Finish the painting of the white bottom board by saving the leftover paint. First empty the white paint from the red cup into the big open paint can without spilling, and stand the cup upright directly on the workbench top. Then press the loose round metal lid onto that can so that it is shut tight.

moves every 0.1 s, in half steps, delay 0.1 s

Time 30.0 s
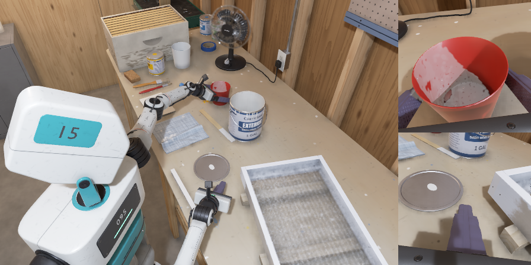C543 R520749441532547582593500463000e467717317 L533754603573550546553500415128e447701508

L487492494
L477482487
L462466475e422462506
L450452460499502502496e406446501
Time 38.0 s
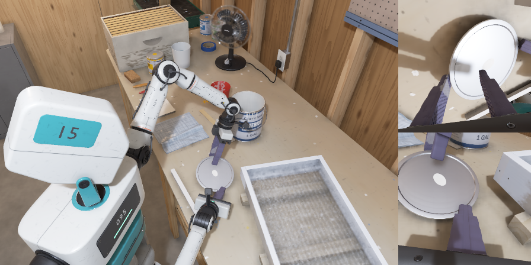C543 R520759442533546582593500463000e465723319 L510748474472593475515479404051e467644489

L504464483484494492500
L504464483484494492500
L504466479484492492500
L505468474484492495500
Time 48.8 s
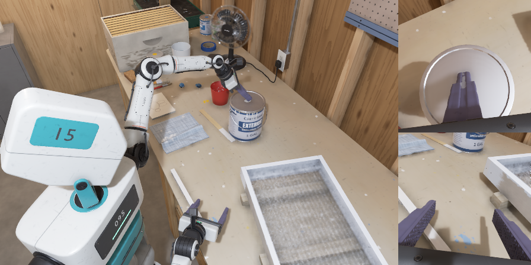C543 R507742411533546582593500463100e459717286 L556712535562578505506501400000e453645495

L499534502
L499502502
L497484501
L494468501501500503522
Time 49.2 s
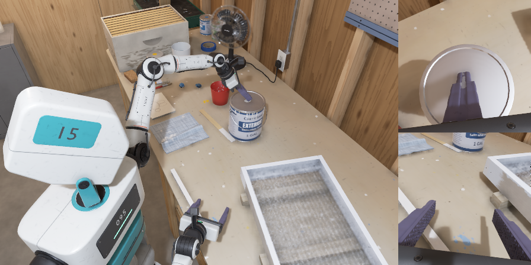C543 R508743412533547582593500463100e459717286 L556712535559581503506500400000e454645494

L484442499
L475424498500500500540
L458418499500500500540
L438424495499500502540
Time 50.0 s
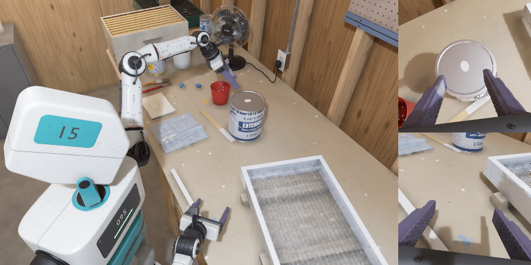C543 R508743412533547582593500463100e459717286 L536688534558582504506500400076e436635488

L437492497e437528511
L463496497e463524509
L485500497e484514506
L496502499
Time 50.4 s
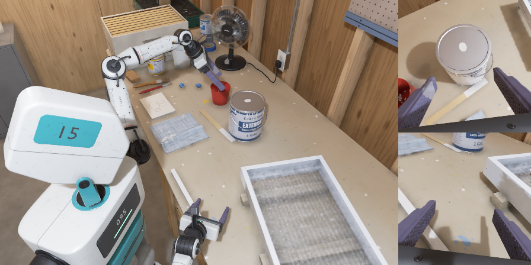C543 R508742412533547582593500463100e459717286 L522685533558582503506500400100e421641490

hold
hold
hold
hold
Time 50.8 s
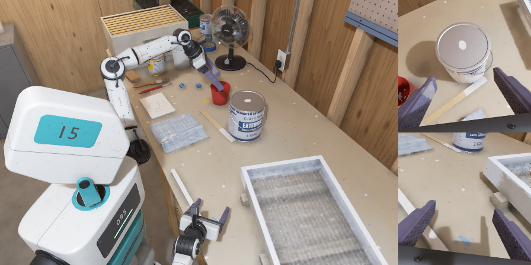C543 R508742412533547582593500463100e459717286 L521686533557582503506500400100e420641490

hold
hold
hold
hold
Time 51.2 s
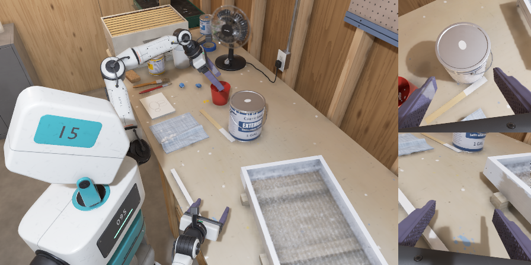C543 R508742412533547582593500463100e459717286 L521686533557582503506499400100e420641490

hold
hold
hold
hold
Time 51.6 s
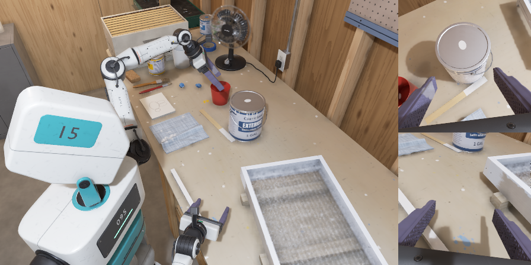C543 R508742412533547582593500463100e459717286 L521686533557582503506499400100e420641490

hold
hold
hold
hold
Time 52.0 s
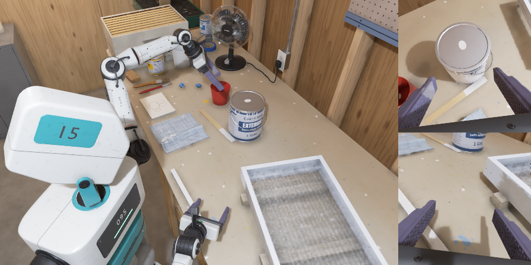C543 R508742412533547582593500463100e459717286 L521686533557582503506499400100e420641490

done
